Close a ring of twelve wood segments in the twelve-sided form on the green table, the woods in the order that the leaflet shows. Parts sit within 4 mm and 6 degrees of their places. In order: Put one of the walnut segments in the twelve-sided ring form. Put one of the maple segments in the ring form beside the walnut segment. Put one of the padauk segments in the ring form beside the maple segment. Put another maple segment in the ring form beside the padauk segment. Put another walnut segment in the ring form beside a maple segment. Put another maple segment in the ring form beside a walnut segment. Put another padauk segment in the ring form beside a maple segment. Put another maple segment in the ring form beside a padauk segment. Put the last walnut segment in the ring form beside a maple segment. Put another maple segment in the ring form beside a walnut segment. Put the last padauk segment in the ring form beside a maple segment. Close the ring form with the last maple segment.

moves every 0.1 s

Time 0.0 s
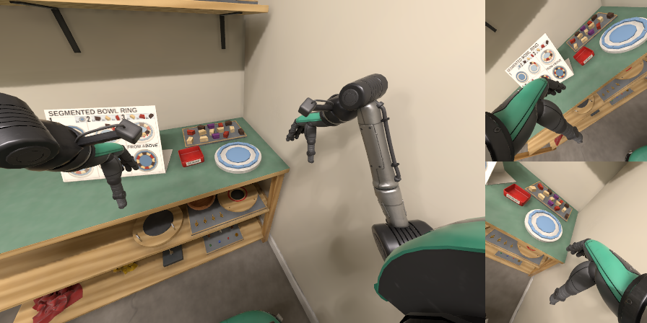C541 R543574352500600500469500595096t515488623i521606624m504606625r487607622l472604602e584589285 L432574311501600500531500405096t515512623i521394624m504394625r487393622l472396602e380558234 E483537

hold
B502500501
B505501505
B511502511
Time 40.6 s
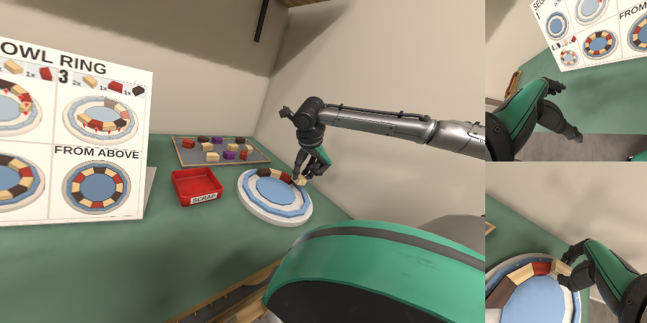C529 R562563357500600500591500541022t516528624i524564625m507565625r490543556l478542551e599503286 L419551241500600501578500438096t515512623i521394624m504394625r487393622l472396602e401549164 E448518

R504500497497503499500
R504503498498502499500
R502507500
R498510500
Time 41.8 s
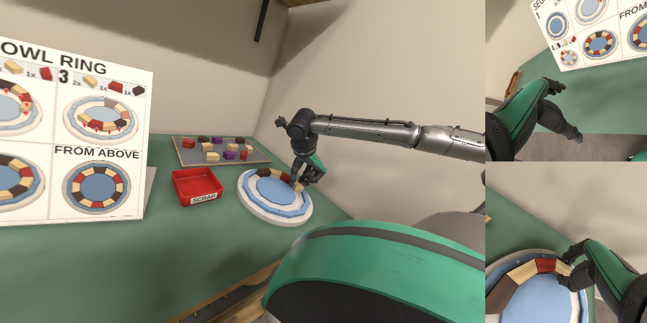C529 R562570357501600498592500539022t516528624i524564625m507564624r490543556l478542551e598504289 L419551241500600501578500438096t515512623i521394624m504394625r487393622l472396602e401549164 E448518

Rt500503500i500498500m500499500
R500501500t500499500i500501500m500501500
R500498500t500499500i500501500m500501500
R500485500t500498500i500502500m500502500
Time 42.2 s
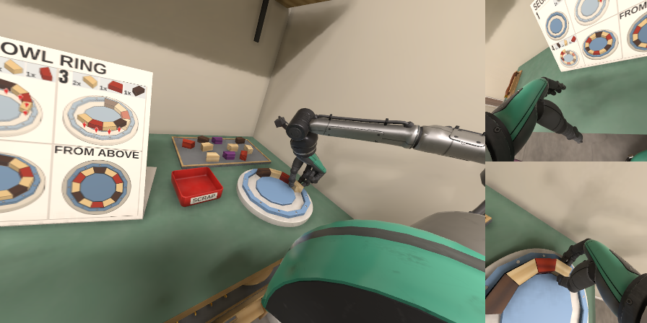C529 R562570357501600498592500539025t515526625i524565625m507566625r490543556l478542551e598504290 L419551241500600501578500438096t515512623i521394624m504394625r487393622l472396602e401549164 E448518

R499468503500499500500t500498500i500502500m500503500
R493455513499492500500t500495500i500507500m500506500r500499501l500499501
R484451525498483500500t500490500i500512500m500511500r500500503l500500503
R474462540498473499500t500487500i500514500m500513501r500498506l500499504
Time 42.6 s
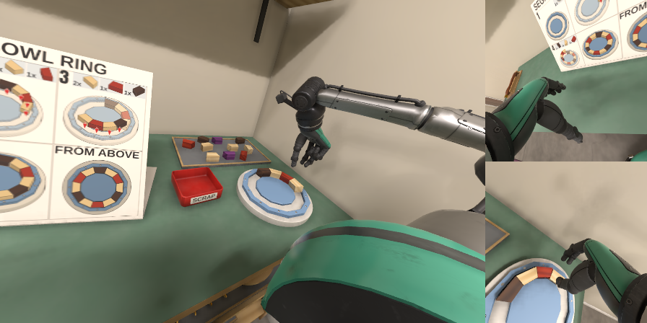C529 R557551364502600496585500553041t515519625i524574626m507574625r490543558l478541553e596503291 L419551241500600501578500438096t515512623i521394624m504394625r488393622l472396602e401549164 E448518

R466476552498465498500t500490500r500499503l501497504
R462490558498460498500r500497504l501498505
R462497559498459498500i500502500m500502500r500499505l501500503
R462500559499459497500l500501503e479518536
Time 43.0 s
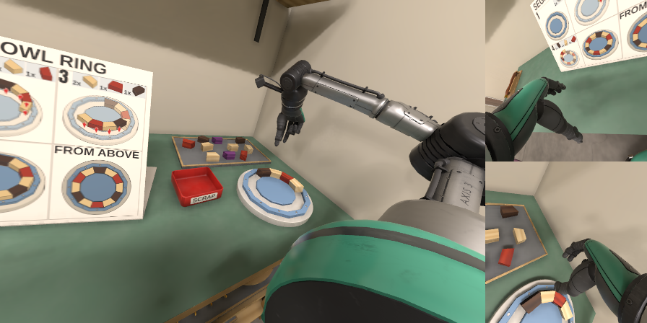C529 R542547387508599494543502590056t515511625i524582626m507582626r490540564l478540558e589509306 L419551241500600501578500438096t515512623i521394624m504394625r487393622l472396602e401549164 E448518

R462501559501459497500r500500502l500500502e475515533
R463501557501461498500r500500501e472510529
R466502555501463498500e467500523
R469503551502465498500l501500500e463496521
